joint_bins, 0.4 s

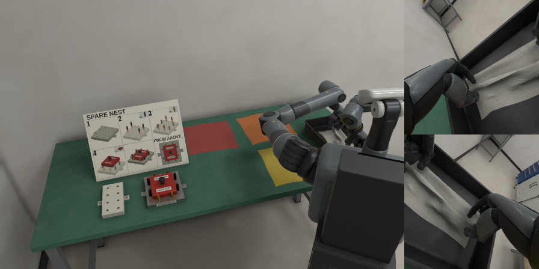R joints 116 34 -106 93 -81 80 -52, 482 23 858, -12 16 -98, 59 -78 -20, 13, tips 17 26 123, 25 68 124, 6 44 75, -13 41 66. L joints 65 47 -51 87 79 -75 -4, 653 114 860, -12 16 -98, -60 77 20, 12, tips 17 -27 123, 25 -66 124, 6 -44 74, -13 -40 66. Torso joints 520. Base. Camera -804 128 1778, 73 37 -58, 41 -91 -6

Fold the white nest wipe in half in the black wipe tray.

140 110 123 125 119 144 141 43 128 128 128 128 128 128 128 128 128 128 128 128 109 140 143 147 127 156 125 42 128 131 128 128 126 128 128 128 128 128 128 129 128 128 128 128
